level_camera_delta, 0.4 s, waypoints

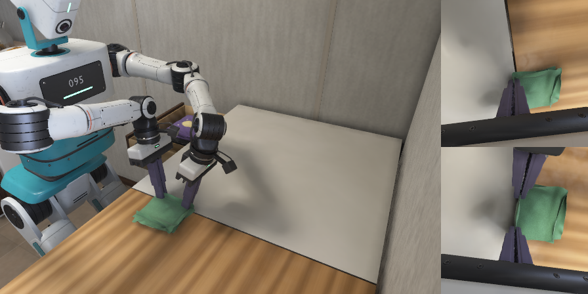R -175 601 754, 12 98 -13, -50 -5 -86, 3. L -95 599 708, -27 96 9, -48 -6 -87, 3. Base. Camera 1417, 0 51 86, 100 1 0

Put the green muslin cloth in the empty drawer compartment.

R500497500500500500497 L501497500501500500497 B500500500
